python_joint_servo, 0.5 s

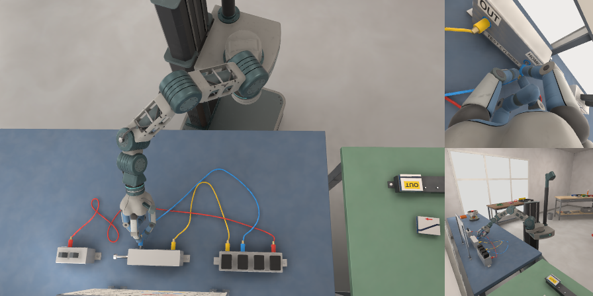R joints 68 59 52 76 -42 13 59, -41 -746 44, 26 -73 -63, -94 -33 -1, 3, tips 0 -12 161, 22 0 158, 0 10 159, 24 0 99. Torso joints 552. Base. Camera 307 -721 1292, -15 27 -95, 94 35 -5
arm.servo_j([1.179, 1.025, 0.915, 1.323, -0.726, 0.227, 1.024])
arm.gripper.move(0.003)
arm.move_thumb(0.000, -0.012, 0.161)
arm.move_index(0.022, 0.000, 0.158)
arm.move_middle(0.000, 0.010, 0.159)
arm.move_ring(0.024, 0.000, 0.099)
torso.move(0.552)
base.move(0.000, 0.000, 0.000)

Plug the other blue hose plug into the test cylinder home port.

arm.servo_j([1.184, 1.016, 0.923, 1.311, -0.724, 0.221, 1.027])
arm.gripper.move(0.000)
arm.move_thumb(0.000, 0.001, 0.153)
arm.move_index(0.023, 0.000, 0.157)
arm.move_middle(0.000, -0.005, 0.151)
